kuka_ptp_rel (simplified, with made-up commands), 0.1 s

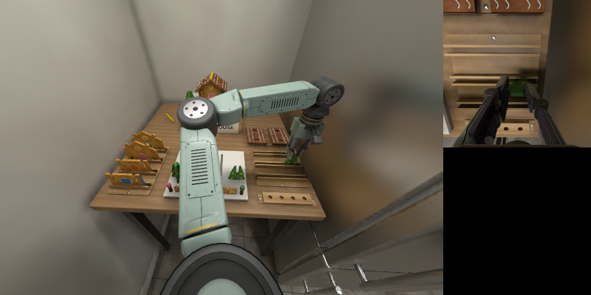R joints -16 106 83 96 73 95 101, 654 -290 88, 1 0 -100, -4 -100 0, 27. Torso joints 619. Base. Head 0 43. Camera 239 0 503, 73 0 -68, 0 -100 0

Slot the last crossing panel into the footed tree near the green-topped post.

PTP_REL {A1 0.07, A2 0.42, A3 -0.44, A4 -0.37, A5 -0.42, A6 0.47, A7 0.13}
GRIP(20.5)
